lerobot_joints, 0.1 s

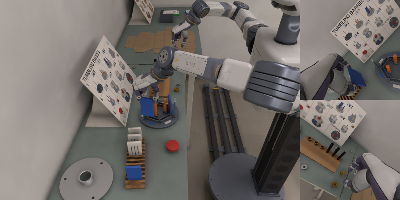R joints 84 88 -65 130 -103 77 -137, 441 -352 174, 1 0 -100, 100 0 1, 12, tips 15 28 124, 15 66 126, 7 43 74, -10 40 66, -21 39 59. L joints -40 139 49 109 93 -50 51, 565 172 210, 0 1 -100, -98 22 0, 31, tips 15 -14 124, 15 -76 125, 6 -45 63, -10 -43 56, -22 -41 51. Torso joints 626. Base. Camera 455 856 771, 11 -77 -63, -99 -10 -5
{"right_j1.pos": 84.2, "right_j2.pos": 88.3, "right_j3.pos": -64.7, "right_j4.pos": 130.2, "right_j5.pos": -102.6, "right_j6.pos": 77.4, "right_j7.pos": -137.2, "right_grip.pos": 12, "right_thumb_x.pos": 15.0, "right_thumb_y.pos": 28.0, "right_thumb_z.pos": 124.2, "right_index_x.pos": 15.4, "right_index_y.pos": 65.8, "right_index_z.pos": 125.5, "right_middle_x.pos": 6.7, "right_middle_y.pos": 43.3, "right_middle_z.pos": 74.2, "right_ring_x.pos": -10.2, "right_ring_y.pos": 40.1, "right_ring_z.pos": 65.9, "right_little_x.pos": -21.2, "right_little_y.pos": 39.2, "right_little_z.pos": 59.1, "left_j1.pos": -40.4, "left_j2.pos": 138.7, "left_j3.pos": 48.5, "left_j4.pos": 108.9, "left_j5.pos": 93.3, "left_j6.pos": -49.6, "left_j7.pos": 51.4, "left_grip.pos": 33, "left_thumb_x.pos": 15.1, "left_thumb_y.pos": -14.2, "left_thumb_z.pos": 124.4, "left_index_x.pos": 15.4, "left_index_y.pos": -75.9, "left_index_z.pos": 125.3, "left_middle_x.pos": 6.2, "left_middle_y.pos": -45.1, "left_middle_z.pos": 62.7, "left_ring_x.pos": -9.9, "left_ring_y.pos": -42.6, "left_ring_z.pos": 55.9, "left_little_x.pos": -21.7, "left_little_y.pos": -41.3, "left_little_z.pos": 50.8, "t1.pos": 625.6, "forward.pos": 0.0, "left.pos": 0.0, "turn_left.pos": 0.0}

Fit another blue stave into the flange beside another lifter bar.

{"right_j1.pos": 84.2, "right_j2.pos": 88.3, "right_j3.pos": -64.7, "right_j4.pos": 130.2, "right_j5.pos": -102.6, "right_j6.pos": 77.3, "right_j7.pos": -137.2, "right_grip.pos": 12, "right_thumb_x.pos": 15.1, "right_thumb_y.pos": 27.7, "right_thumb_z.pos": 124.2, "right_index_x.pos": 15.2, "right_index_y.pos": 65.1, "right_index_z.pos": 125.5, "right_middle_x.pos": 6.6, "right_middle_y.pos": 43.3, "right_middle_z.pos": 73.9, "right_ring_x.pos": -10.3, "right_ring_y.pos": 40.7, "right_ring_z.pos": 65.5, "right_little_x.pos": -21.4, "right_little_y.pos": 39.9, "right_little_z.pos": 58.4, "left_j1.pos": -46.3, "left_j2.pos": 142.8, "left_j3.pos": 53.4, "left_j4.pos": 110.2, "left_j5.pos": 89.4, "left_j6.pos": -48.0, "left_j7.pos": 55.1, "left_grip.pos": 17, "left_thumb_x.pos": 16.1, "left_thumb_y.pos": -30.1, "left_thumb_z.pos": 122.4, "left_index_x.pos": 17.0, "left_index_y.pos": -60.3, "left_index_z.pos": 122.4, "left_middle_x.pos": 6.3, "left_middle_y.pos": -44.6, "left_middle_z.pos": 62.6, "left_ring_x.pos": -10.0, "left_ring_y.pos": -43.2, "left_ring_z.pos": 55.6, "left_little_x.pos": -21.4, "left_little_y.pos": -41.5, "left_little_z.pos": 50.5, "t1.pos": 625.6, "forward.pos": 0.0, "left.pos": 0.0, "turn_left.pos": 0.0}
